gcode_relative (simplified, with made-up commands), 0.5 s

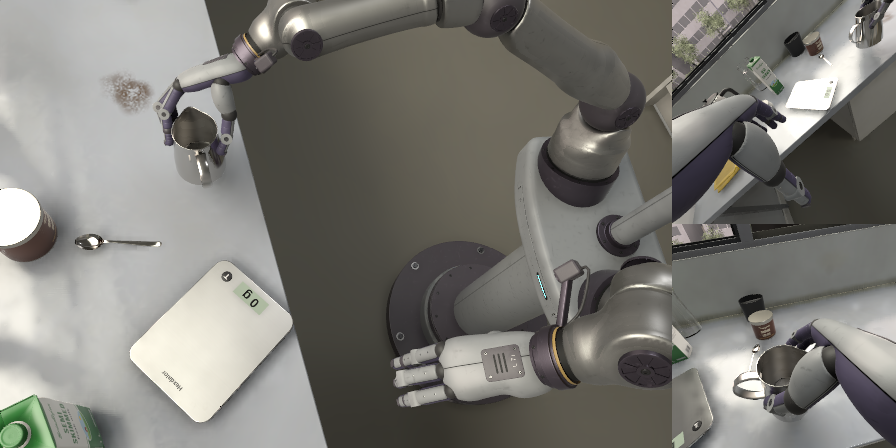R 778 -164 982, 20 64 -74, 95 -30 0, 67, tips 17 9 137, 26 90 138, 6 94 138, -15 91 133. L 468 240 1083, 0 0 -100, -100 0 0, 106, tips 17 12 136, 28 -115 137, 6 -116 138, -18 -116 134. Camera 714 303 1784, -17 -35 -92, -98 12 13

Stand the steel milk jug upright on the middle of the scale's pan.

T1 G91 G1 X1.2 Y34.8 Z5.9 A0.0 B0.0 C0.0 S52.4
